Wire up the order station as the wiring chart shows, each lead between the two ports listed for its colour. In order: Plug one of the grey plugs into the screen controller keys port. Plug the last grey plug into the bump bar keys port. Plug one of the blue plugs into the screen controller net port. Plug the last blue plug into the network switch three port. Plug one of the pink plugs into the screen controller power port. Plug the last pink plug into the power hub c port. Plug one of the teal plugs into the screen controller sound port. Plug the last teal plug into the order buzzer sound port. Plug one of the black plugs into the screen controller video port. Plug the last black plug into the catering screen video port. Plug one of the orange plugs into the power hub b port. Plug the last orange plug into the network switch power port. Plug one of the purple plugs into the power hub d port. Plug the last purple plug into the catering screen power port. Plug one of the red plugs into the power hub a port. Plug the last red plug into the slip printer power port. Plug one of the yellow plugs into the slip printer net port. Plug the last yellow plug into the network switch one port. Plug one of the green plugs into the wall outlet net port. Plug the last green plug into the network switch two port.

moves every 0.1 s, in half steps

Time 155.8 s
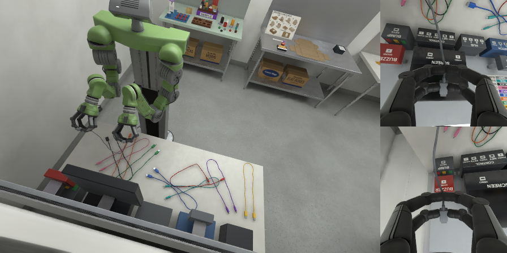C554 R393700376473565429593500464000t518494629i518504629m482513630r482486630e404717471 L449700363493565424600500490000t520508631i518496630m482487630r482514630e475728437

hold
hold
hold
hold
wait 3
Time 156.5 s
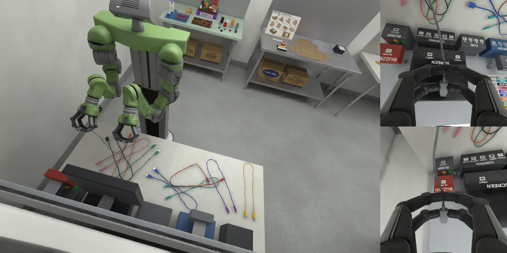C554 R393700376473565429593500464000t518494629i518504629m482513630r482486630e404717471 L449700363493565424600500491000t520508631i518496630m482487630r482514630e475728437

hold
hold
Lt498477479
hold
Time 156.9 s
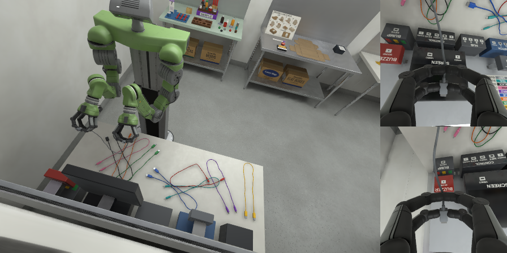C554 R393700376473565429593500464000t518494629i518504629m482513630r482486630e404717471 L449700363493565424600500490000t519507631i518497629m482487630r482514630e475728437

Lt499477479
hold
Lt501477480i500530471
Li500531470
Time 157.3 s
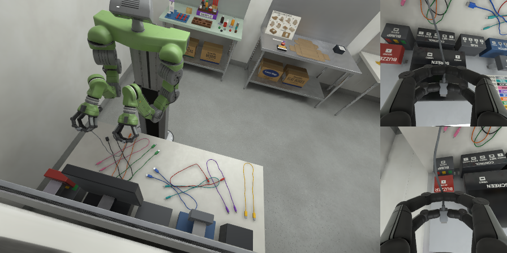C554 R393700376473565429593500464000t518494629i518504629m482513630r482486630e404717471 L449700363493565424600500490000t518507631i518496630m482487630r482514630e475728437

Li500531469r500466472
Lt501477479m500534472
Lt501477478i500532468
Lm500534471r500466471
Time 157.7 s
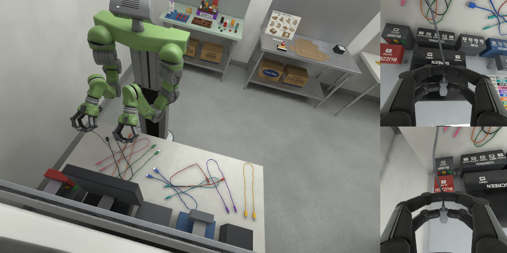C554 R393700376473565429593500464000t518494629i518504629m482513630r482486630e404717471 L449700363493565424600500490000t519507631i518496630m482487630r482514630e475728437

Lt500477479
Li500532469
hold
hold
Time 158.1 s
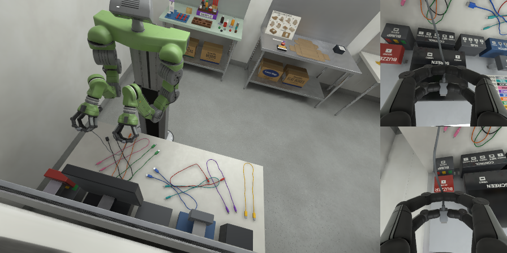C554 R393700376473565429593500464000t518494629i518504629m482513630r482486630e404717471 L449700363493565424600500490000t518507631i518496630m482487630r482514630e475728437

hold
Li500532468
hold
hold
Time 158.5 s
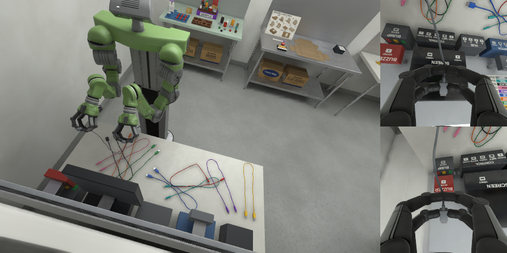C554 R393700376473565429593500464000t518494629i518504629m482513630r482486630e404717471 L449700363493565424600500490000t518507631i518496630m482487630r482514630e475728437

hold
hold
hold
hold
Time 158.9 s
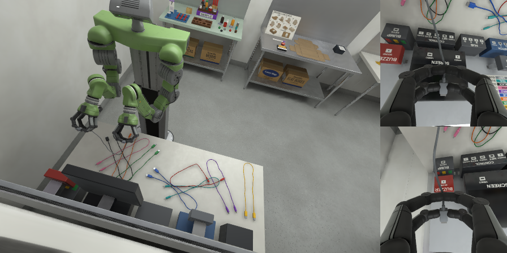C554 R393700376473565429593500464000t518494629i518504629m482513630r482486630e404717471 L449700363493565424600500490000t518507631i518496630m482487630r482514630e475728437

hold
hold
hold
hold
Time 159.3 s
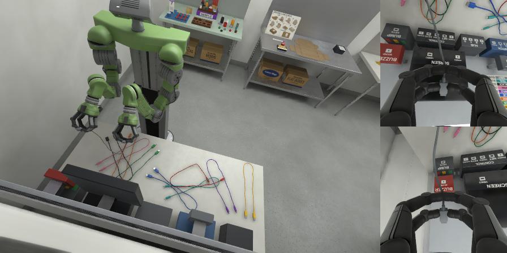C554 R393700376473565429593500464000t518494629i518504629m482513630r482486630e404717471 L449700363493565424600500490000t518507631i518496630m482487630r482514630e475728437

hold
hold
hold
R498512498504500498500 L496512500504500500500
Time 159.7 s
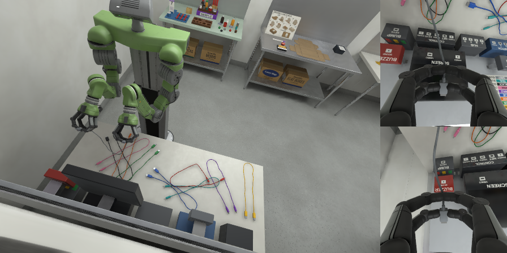C554 R393700376473565429593500464000t518494629i518504629m482513630r482486630e404717471 L449700363493565424600500490000t518507631i518496630m482487630r482514630e475728437

R495532493510498497500 L491530495510502499500
R488560483519496494500 L479560486518504498500
R485586474525494489500 L470586477527506497500
R481604470532494487500 L465604472533508496500
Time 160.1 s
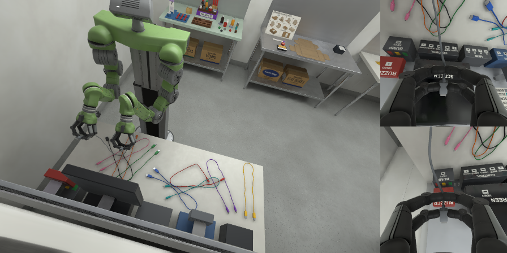C554 R391715371479576439594500467000t518494629i518504629m482513630r482486630e403718468 L444715359492576435599500488000t518507631i518496630m482487630r482514630e476730435

R479612470534494488500 L461610471535508496500
R479614468536494488500 L461612471537508496500
R479614468536492488500 L461612471537508494500
R479614468535492490500 L461614471535508494500
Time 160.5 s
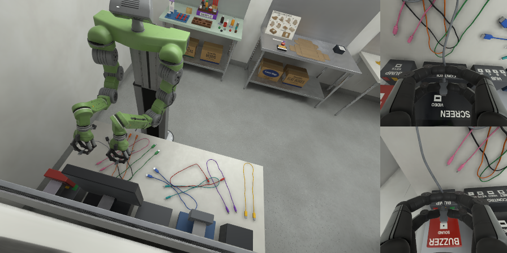C554 R386740365489591461596500472000t518494629i518504629m482513630r482486630e400719459 L435740353493591459598500482000t518507631i518496630m482487630r482514630e474731430

R479614468535492490500 L461614471535508494500
R480614464535494490500 L461614468535508494500
R478608461533494490500 L462608464533506494500
R481584458527496493500 L468584460527504495500
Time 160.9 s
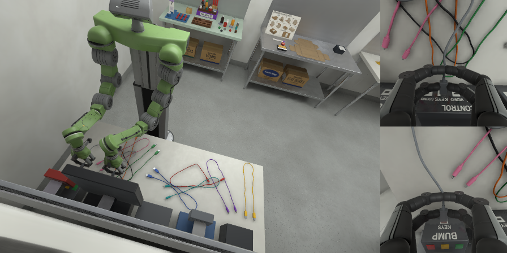C554 R382764357497599486597499476000t518494629i518504629m482513630r482486630e396717444 L427764346497599483597499478000t518507631i518496630m482487630r482514630e470728420

R485554454519498496500 L477556455518504498500
R489532453510498499500 L485534452512502499500
R491522457506500499500 L489522454508500499500
R494512467504500498500 L494512467504500500500
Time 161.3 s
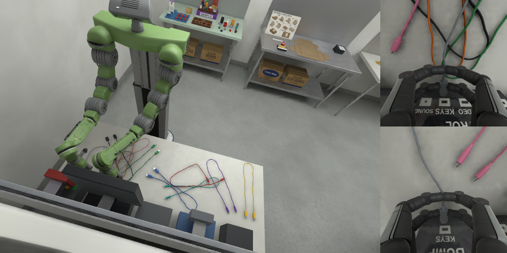C554 R379772348500600495597499477000t518494629i518504629m482513630r482486630e393711429 L424772337499600493597500477000t518507631i518496630m482487630r482514630e465718409

R496506479502500500500 L496506479502500500500
R499500492 L499502492
hold
hold
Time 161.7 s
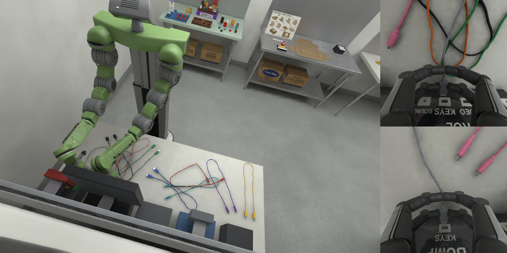C554 R379773345499600496597500477000t518494629i518504629m482513630r482486630e392709425 L423773335499600494597500477000t518507631i518496630m482487630r482514630e464714406

hold
hold
hold
R502500500 L500498498
R500500496 L500498496
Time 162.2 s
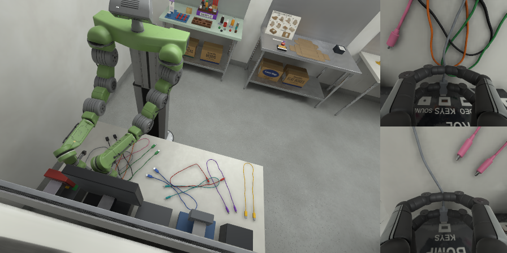C554 R379773345499600496597500477000t518494629i518504629m482513630r482486630e392709425 L423773334499600494597500477000t518507631i518496630m482487630r482514630e464714405

R501498492 L503496492500500502500
R499498490 L503496488
R499500490 L503496488
R499498488500500498500 L501498490
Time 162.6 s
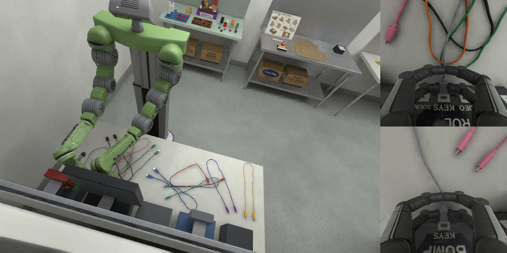C554 R379773343499600496597500477000t518494629i518504629m482513630r482486630e392707422 L423772332498600494597501477000t518507631i518496630m482487630r482514630e463711403

R499498490 L499498490
R499498492 L499498492
R497498492 L499496490496500502500
R497496488 L499494490494500503500
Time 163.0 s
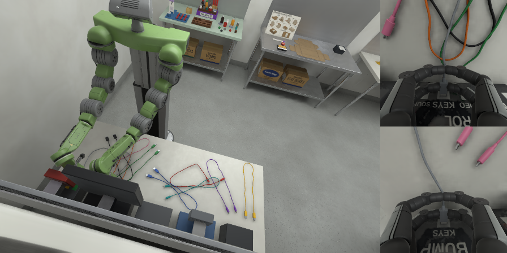C554 R378773341500600496597499477000t518494629i518504629m482513630r482486630e391704419 L423773330498600493597501477000t518507631i518496630m482487630r482514630e463709402

R496496483 L498494486494500501500
R496496481 L496494481m500534470
R494496479 L496494479
R492494477r500533473 L496496479
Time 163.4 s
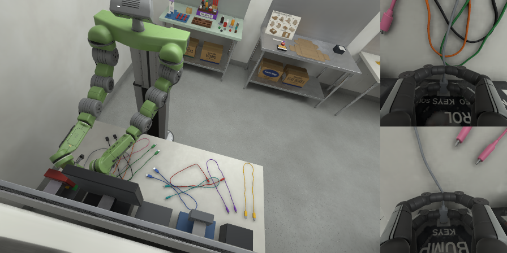C554 R378773340501600497597498476000t518494629i518504629m482513629r482487629e390702417 L422772328497600491597501477000t518507631i518496630m482487630r482514630e462706400

R493494475 L496496481r500465470
L496496479
R494496479
L496496481
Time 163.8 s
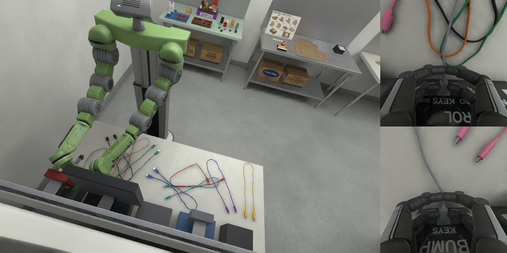C554 R378773339501600496597498476000t519494629i518504629m482513629r482487629e390700415 L422772328497600491597501477000t518507631i518496630m482487630r482514630e462704399

R497496490 L499496490
R498496498 L500496498
R500496498e504500504
R500496498e502492498 L500496498
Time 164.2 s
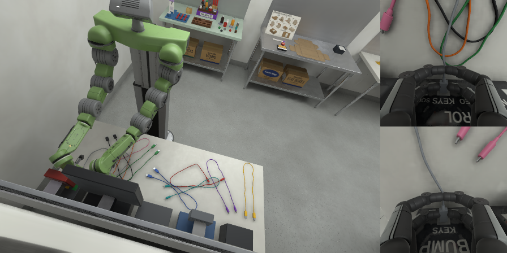C554 R378773339501600496597498476000t518494629i518504629m482513629r482487629e390702417 L423772328497600491597501477000t518507631i518496630m482487630r482514631e462707401

Re501490494
hold
Ri500469470m500468473
Rt500513489i500477480m500475481r500526482 Lt500484485i500524479m500527479r500472479
Rt500499498i500497495m500491495r500509495 Lt500499495i500503494m500510493r500489493
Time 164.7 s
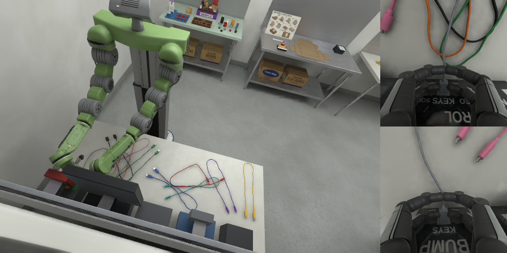C554 R378773339501600496597498477000t518494629i518504629m482513630r482487629e390702417 L423772328497600491597501477000t518507631i518497630m482487631r482514631e462707401

Rt500488503i500513501m500505501r500496501 Lt500511500i500487500m500496499r500503499
Rt500487503i500517501m500507501r500494501 Lt500512500i500483501m500493500r500506500
Rt500488502i500517502m500508501r500494501 Lt500512501i500483502m500493500r500507500
Rt500495500i500508501m500505501r500495501 L502498502t500505500i500492501
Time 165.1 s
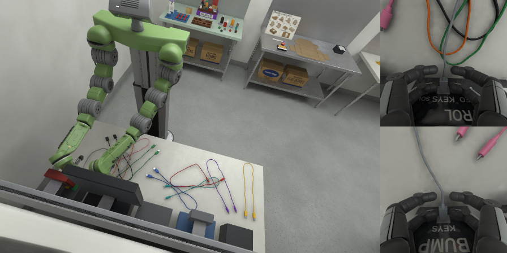C554 R378773338500600496597499477024t519480631i518520630m482519631r482481630e390701417 L422772327497600491597501477024t518520631i518480631m482481630r482519630e462707401

Rt500500499i500502500m500501500r500498500 Lt501500500i500498500m500499500r500501500
Ri500498500r500501500 Lt500498500i500501500
R503490508t500501500r500501500 L503490508
R503482510m500499500 L503484510i500501500
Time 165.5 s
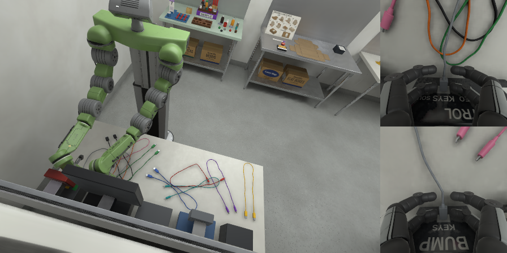C554 R378772339500600496597499477022t519481630i518519630m482520631r482481631e390702417 L422771328497599490597501477023t518519630i518480630m482481630r482519630e463707401

R504472519 L504474515
R505462529 L508464523
R509464559498500502500 L515460548
R514470592494500503500 L520460573
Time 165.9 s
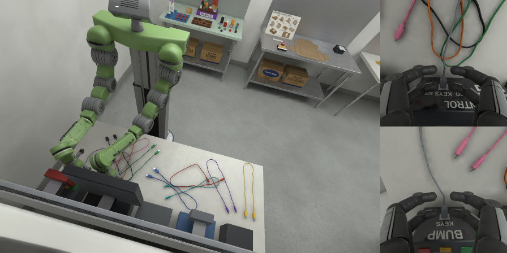C554 R379765347499600494597499477022t519481630i518519630m482519631r482481631e392706425 L424764334497599490597501477022t518519630i518481630m482481630r482519630e464713406

R519474617494500503500 L532462590500504500500
R520474627494500501500 L547464598500510498500
R520478627496500502500 L571476584501530494500
R517480621496500502500 L594488559501558492500
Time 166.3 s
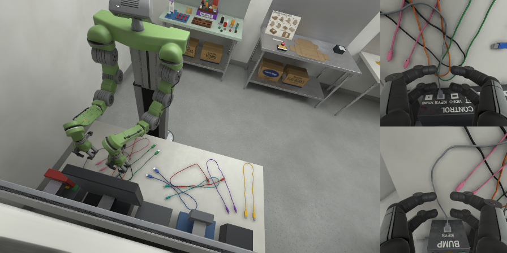C554 R383760373498599488597499477022t519481630i518519630m482519631r482481631e396717451 L436757353497599489592499462022t518519630i518481630m482481630r482519630e472726419

R514484592498500502500 L610498538499574490500
R511490564500500502500 L617500533497576490500
R506496533 L615500531495574489500
R502498514 L610500528495570491500
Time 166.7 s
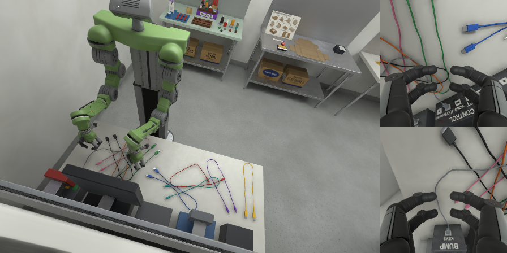C554 R385758384497599486597500477022t519481630i518519630m482519631r482481631e398720465 L459757359496599487559492420022t518519630i518481630m482481630r482519630e484730430

R500500504 L586502522497556492500
R500500502500500500500 L559502515497536494500
L531502508498520496500
L511500505
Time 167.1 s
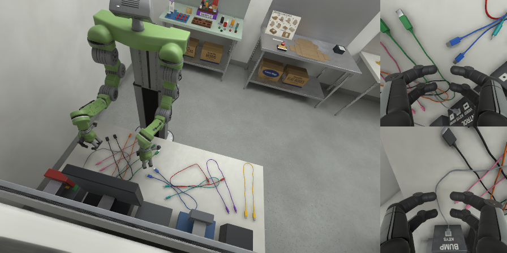C554 R384758384497599486597500477022t519481630i518519630m482519631r482481631e398720465 L470757362496599486538489408022t518519630i518481630m482481630r482519630e490730437

hold
hold
hold
B500503500
B500510500
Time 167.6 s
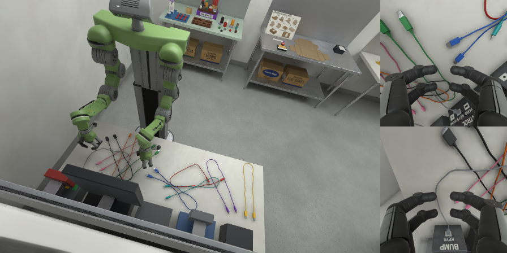C554 R385758384497599486597500477022t519481630i518519630m482519631r482481631e399720465 L470757362497599486538489408022t518519630i518481630m482481630r482519630e491730437

B500521500
B500531500
B500540499
B501547499
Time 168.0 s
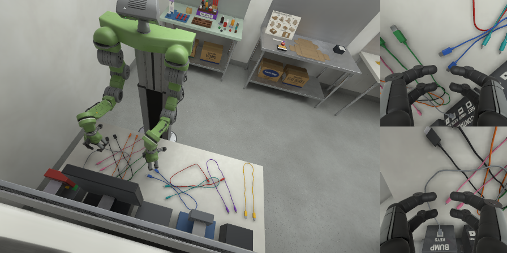C554 R396758382497599486597500477022t519481630i518519630m482519631r482481631e410719463 L481757359497599486538489408022t518519630i518481630m482481630r482519630e502730434

B501554499
B500559500
B500563500
B501564500
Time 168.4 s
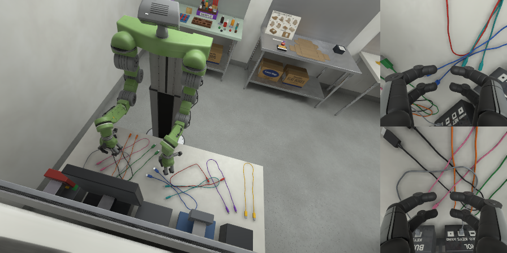C554 R419758376497599486597500477022t519481630i518519630m482519631r482481631e434720457 L505757353497599486538489408022t518519630i518481630m482481630r482519630e526730428

B501564499
L502500500 B500562499
B500560499
B500555500
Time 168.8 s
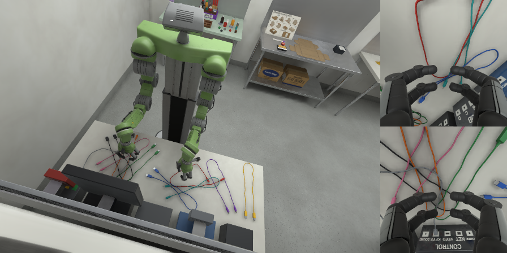C554 R446758369497599486597500477022t519481630i518519630m482519631r482481631e460720450 L531758346496599486538489408022t518519630i518481630m482481630r482519630e552730422

B501549500
B501542500
B500534499
B500525499
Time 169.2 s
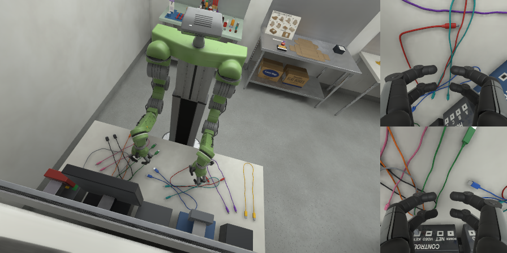C554 R464758365496599487597500476022t519481630i518519630m482519631r482481631e478720446 L549758342496599487538489408022t518519630i518481630m482481630r482519630e570730417

B500514500
hold
hold
hold
